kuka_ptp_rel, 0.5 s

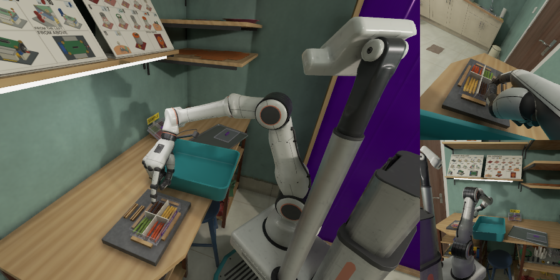R joints -26 17 96 13 93 -125, 427 348 67, -15 -1 -99, -40 91 5, 0, tips 47 111 134, 41 156 173, 8 57 91, -14 54 84, -31 53 78. Torso joints 316. Base. Camera -177 585 652, 69 -52 -49, -58 -81 4

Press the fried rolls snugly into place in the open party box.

PTP_REL {A1 0.48, A2 -4.82, A3 4.81, A4 4.48, A5 -5.75, A6 -3.06}
